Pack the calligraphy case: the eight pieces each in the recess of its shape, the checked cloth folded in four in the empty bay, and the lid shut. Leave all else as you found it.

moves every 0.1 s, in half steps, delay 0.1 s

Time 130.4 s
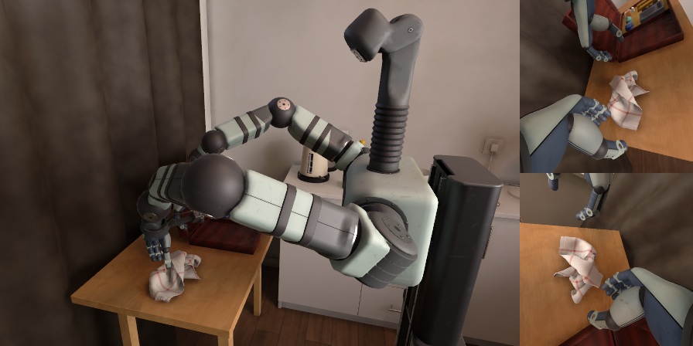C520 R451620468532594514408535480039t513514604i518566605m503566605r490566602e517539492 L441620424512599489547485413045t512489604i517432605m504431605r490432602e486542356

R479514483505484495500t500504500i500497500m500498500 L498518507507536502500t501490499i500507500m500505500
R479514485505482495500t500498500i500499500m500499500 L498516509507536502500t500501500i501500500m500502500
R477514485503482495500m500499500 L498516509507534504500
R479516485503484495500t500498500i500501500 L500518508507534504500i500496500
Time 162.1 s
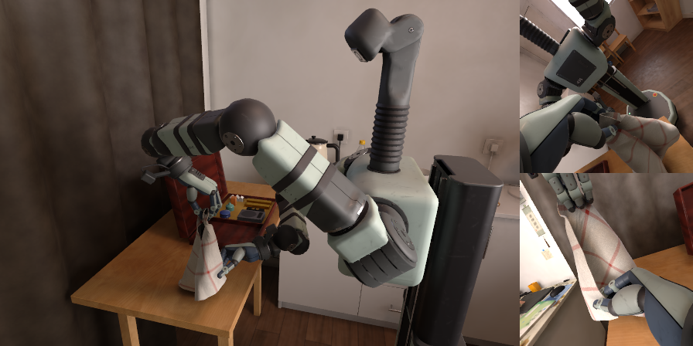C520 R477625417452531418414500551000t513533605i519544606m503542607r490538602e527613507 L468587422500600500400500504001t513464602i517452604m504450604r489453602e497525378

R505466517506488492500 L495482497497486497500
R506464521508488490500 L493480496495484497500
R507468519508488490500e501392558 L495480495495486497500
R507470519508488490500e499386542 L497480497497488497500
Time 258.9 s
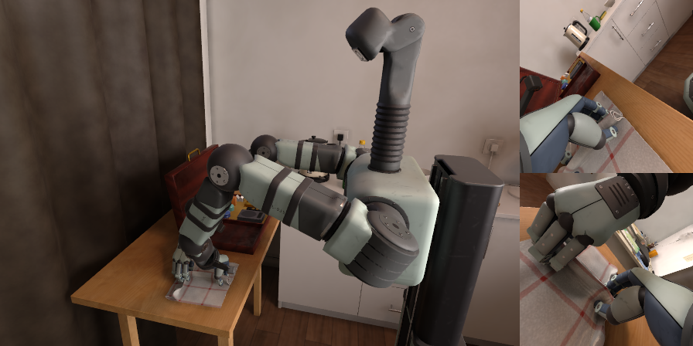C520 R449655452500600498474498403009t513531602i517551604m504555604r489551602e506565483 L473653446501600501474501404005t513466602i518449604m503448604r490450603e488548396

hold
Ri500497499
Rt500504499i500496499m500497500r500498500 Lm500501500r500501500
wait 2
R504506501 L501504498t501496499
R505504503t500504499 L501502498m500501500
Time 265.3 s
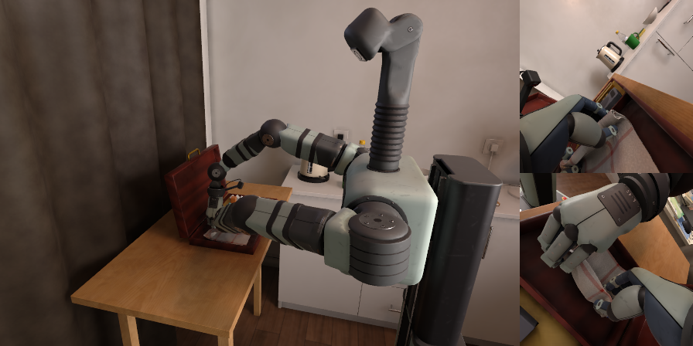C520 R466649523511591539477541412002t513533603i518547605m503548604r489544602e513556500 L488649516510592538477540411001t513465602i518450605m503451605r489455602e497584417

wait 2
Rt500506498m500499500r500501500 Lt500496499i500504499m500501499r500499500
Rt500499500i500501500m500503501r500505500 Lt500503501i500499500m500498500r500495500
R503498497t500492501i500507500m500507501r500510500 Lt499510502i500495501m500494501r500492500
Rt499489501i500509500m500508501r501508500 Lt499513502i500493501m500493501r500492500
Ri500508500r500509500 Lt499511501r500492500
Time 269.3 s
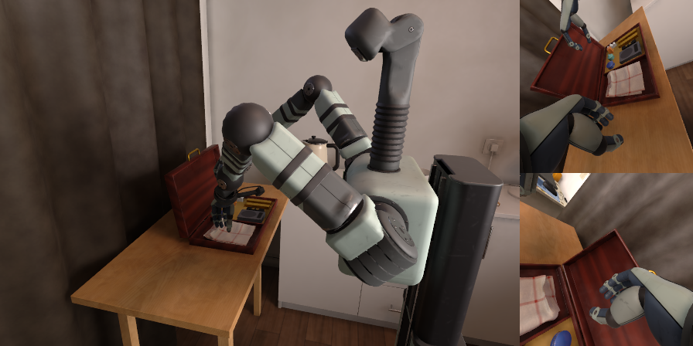C520 R468606535480598497404480479026t512520604i518559605m503559606r489559602e548524515 L476617464504600492543491410026t512480604i518441606m503441605r489441602e497528388

R445426534501532518500
R444426532498532517500
R442426532498532517500
R444428532500532516500
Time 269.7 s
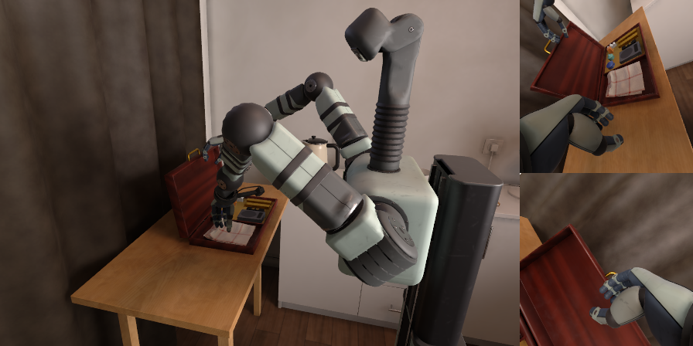C520 R455591543467594503406467502026t512520604i518559605m503559606r489559602e548521512 L476617464504600492543491410026t512480604i518441606m503441605r489441602e497528388

R448434529500530516500
R460448521500524515500
R473464514501516510500
R488478508500508506500
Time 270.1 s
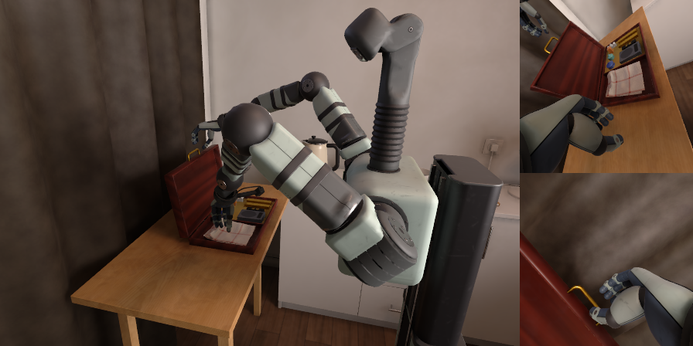C520 R444579549459591510412457520026t512520604i518559605m503559606r489559602e544521509 L476618464504600492543491410026t512480604i518441606m503441605r489441602e497528388

hold
hold
R503500497502500499500
R501502496
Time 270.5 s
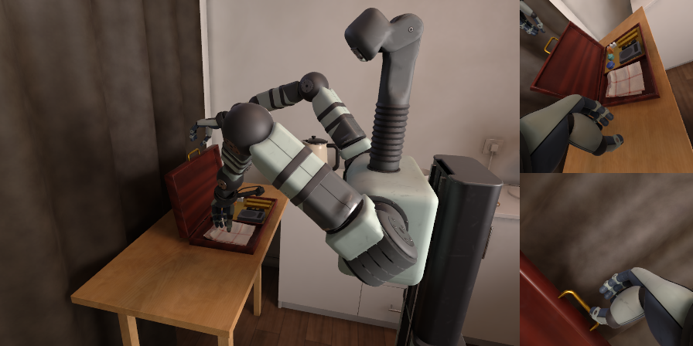C520 R443577550457590511413456522026t512520604i518559605m503559606r489559602e544521508 L476617464504600492543491410026t512480604i518441606m503441605r489441602e497528388

R495512497
R490524501
R488532503
R488532501
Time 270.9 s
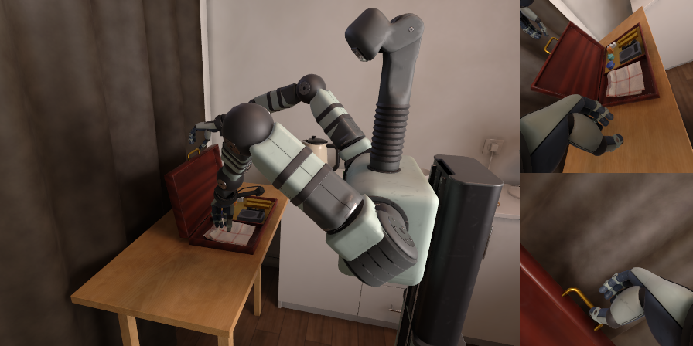C520 R441581551458590511413456522026t512520604i518559605m503559606r489559602e542523509 L476617464504600492543491410026t512480604i518441606m503441605r489441602e497528388

R490530501
R492524500
R495512497
R499502496
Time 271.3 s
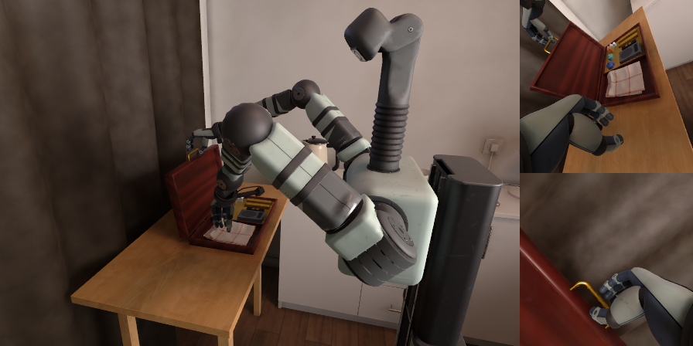C520 R439587552458590511413456522026t512520604i518559605m503559606r489559602e538527510 L476618464504600492543491410026t512480604i518441606m503441605r489441602e497528388

hold
Rt500502500i500499500m500497499r500498500
Rt500505500i500496500m500494499r500495500
Rm500495500
Rt500505500i500496500m500496500r500495500
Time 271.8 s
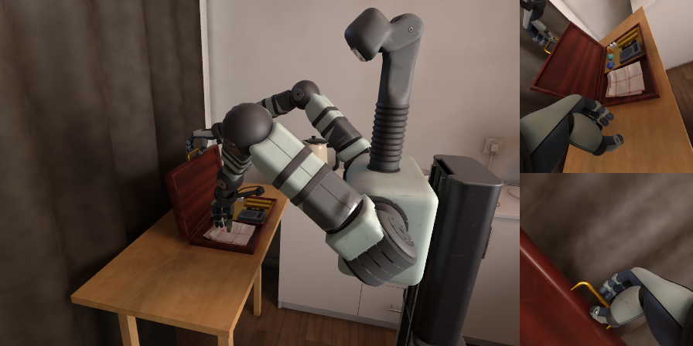C520 R438587551458590511413456522020t512523604i518557605m503555605r489556602e538527510 L476617464504600492543491410026t512480604i518441606m503441605r489441602e497528388

Rt500504500i500496500m500496500r500495500
Rt500504500i500496500m500495500r500495500
Rt500504500i500496500m500495500r500495500
Rt500504500i500496500m500501500r500495500
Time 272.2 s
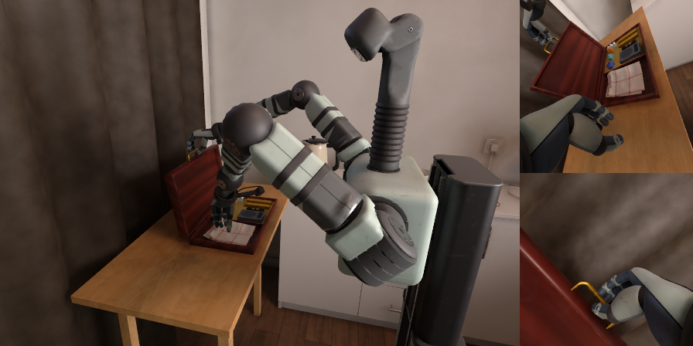C520 R438587551458590511413456522011t513528604i518552605m503551605r489550602e538527510 L476618464504600492543491410026t512480604i518441606m503441605r489441602e497528388

Rt500504500i500496500m500501500r500499500
Rt500504500i500496500
Rt500505500i500501500
Rt500503499i500498499m500499499r501498499
Rt501508497i499494498m500497499r501497499
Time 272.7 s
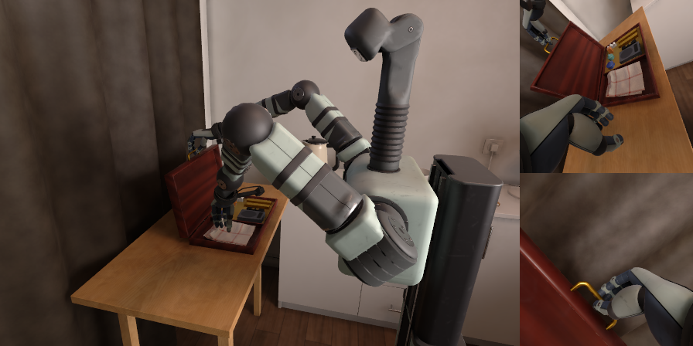C520 R438587551458590511413456522006t513532605i518550606m503551606r489550603e538527510 L476618464504600492543491410026t512480604i518441606m503441605r489441602e497528388

Rt501513494i499489496m500495498
Rt502515493i499488496m500495498r500496499
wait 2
R527494491501500504500
R552490486502500508500
R568492482503500510500
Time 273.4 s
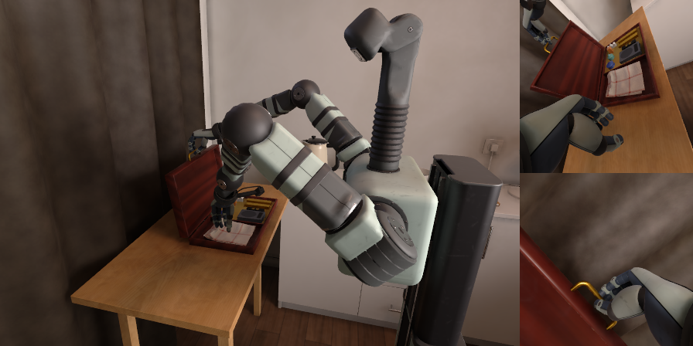C520 R440587551457589511413455522003t513533604i517549605m503549605r489549602e539526510 L476618464504600492543491410026t512480604i518441606m503441605r489441602e497528388

R571494481503502510500
R577500479503500510500
R583508478503500512500
R587514476503500512500
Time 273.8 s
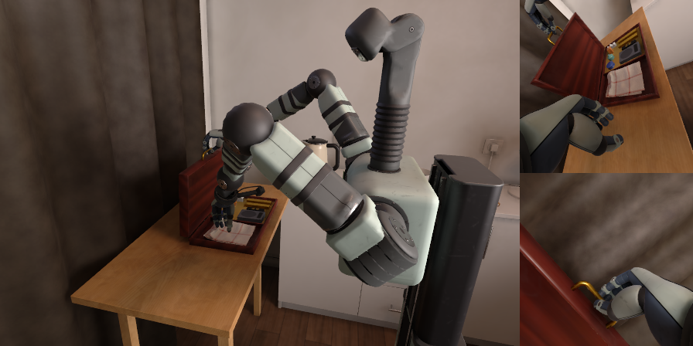C520 R455585547450585514417448521003t513533604i517548605m503549604r489548602e551518510 L476617464504600492543491410026t512480604i518441606m503441605r489441602e497528388

R587520478501500512500
R583526478501500512500m501497499r501496498e544504523
R581530476504500514500e517508516
R579532477504498514500t500513495i500493497r501496498e495516518
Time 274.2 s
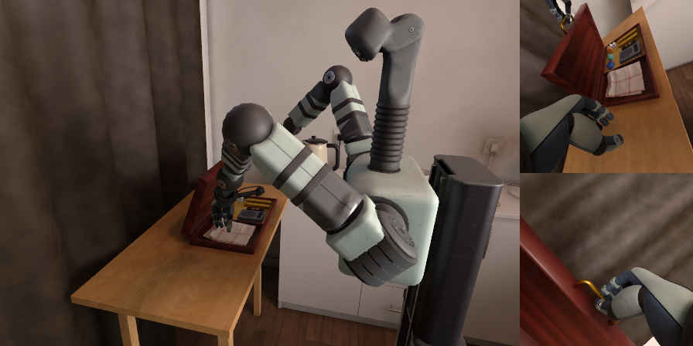C520 R473590542442580515423440520000t513535603i517546605m503548604r489548602e563516514 L476618464504600492543491410026t512480604i518441606m503441605r489441602e497528388

R579536477504498514500m500499500e492532538
R577542477504500514500r500497499e516556566
R573548480504500514500
R569554481504500514500e573606592
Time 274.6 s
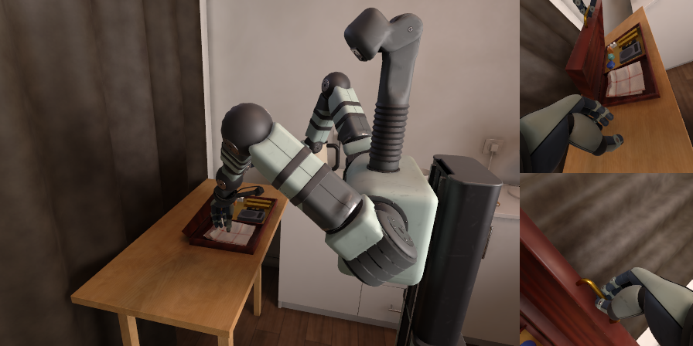C520 R489599538435574517429432519000t513535603i518545604m504547604r490548602e565523523 L476618464504600492543491410026t512480604i518441606m503441605r489441602e497528388

R566558482504498514500e584622581
R561562481504498514500
R555566483506498513500r500496498
R550570484506500513500
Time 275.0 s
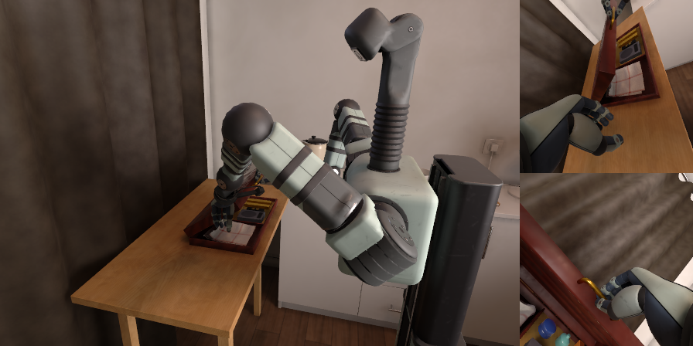C520 R503612535428567519436425517000t513535603i518545604m504547604r489548602e581548540 L476618464504600492543491410026t512480604i518441606m503441605r489441602e497528388

R546574486504500514500
R538570488504498514500m500498499
R530562490503498512500
R523550492503498510500
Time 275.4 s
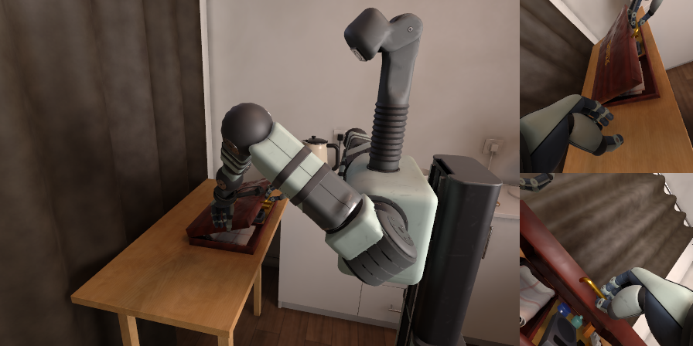C520 R511628533422559521443419515000t513536603i518545604m504547604r489548602e593574543 L476618464504600492543491410026t512480604i518441606m503441605r489441602e497528387

R517542493502500508500
R515536494502500506500r501497499e532554481
R513532494501498504500e532542481
R511524495503498503500t501511496
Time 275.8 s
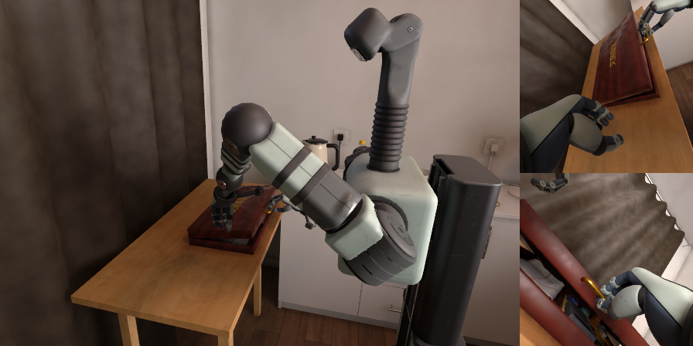C520 R514638532418553522449415514000t513536603i518545604m504546604r489548602e601589540 L476618464504600492543491410026t512480604i518441606m503441605r489441602e497528387

R509516495m500498499r501496498
R509512495501498502500
R507508496e512514491
R508508498501500502500e514514490
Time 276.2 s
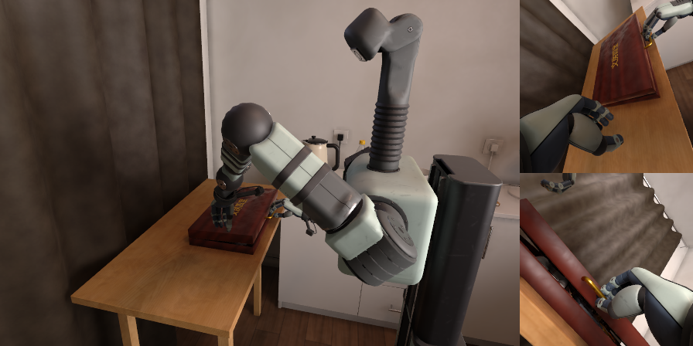C520 R515643532417551522450414513000t513536603i518545604m504546604r490548602e604595536 L476618464504600492543491410026t512480604i518441606m503441605r489441602e497528387

R508506498e514512490
R507506496e512512491
R508504498e510510491
R508504498501498502500e508510492
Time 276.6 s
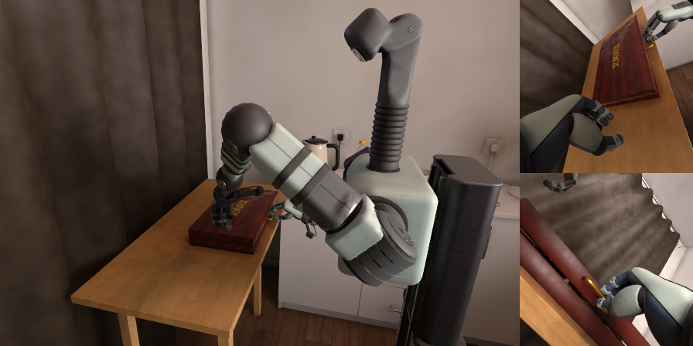C520 R515645532417550522451414513000t513536603i518546604m504546604r490548602e608599534 L476618464504600492543491410026t512480604i518441606m503441605r489441602e497528387

R507504496e508510492
R507504496
R508504498m500497498r500497499
hold
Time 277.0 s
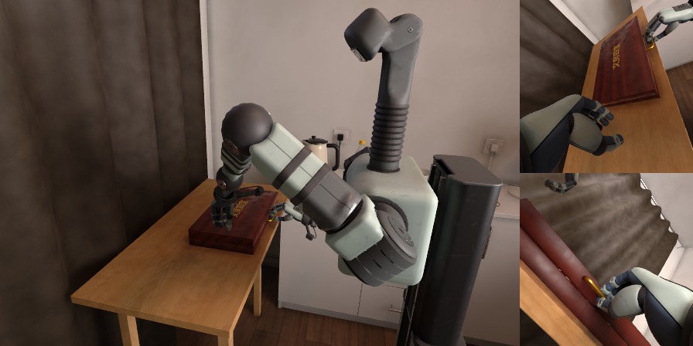C520 R515646532416549522453413512000t513537603i518546604m504547604r490549602e609601532 L476618464504600492543491410026t512480604i518441606m503441605r489441602e497528388

hold
Ri499491497r500495498
hold
R503496497500500500500
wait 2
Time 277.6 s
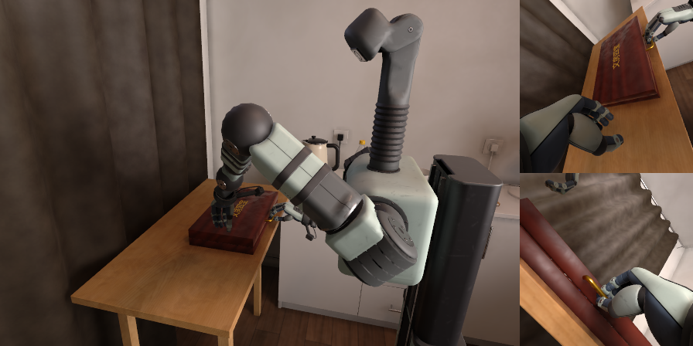C520 R515646532416549522452413513000t513538603i518546605m503546603r489548602e609601532 L476618464504600492543491410026t512480604i518441606m503441605r489441602e497528388

hold
R504498499t500507497i500493497m500497499r501496499
Rt500503499i500497499m500499500r500499499
Rt500499500i500501500m500501500r500501500
hold
Ri500501500m500501500r500501500
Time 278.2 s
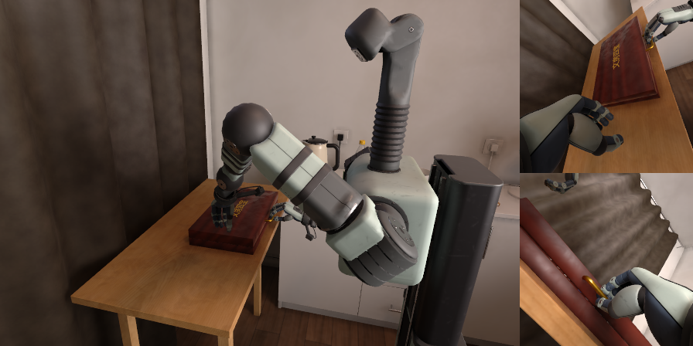C520 R515646532416549522453413513000t513536603i518547605m503547604r489549602e610601532 L476617464504600492543491410026t512480604i518441606m503441605r489441602e497528388

Rt500499500m500501500r500501500
Rt500498500i500502500m500502500r500502500
Rt500491501i500506500m500507500r500505499
Rt500489501i499510500m500511500r500508499
Rt500489501i500508500r500506500
Ri500504500m500504501r500503500
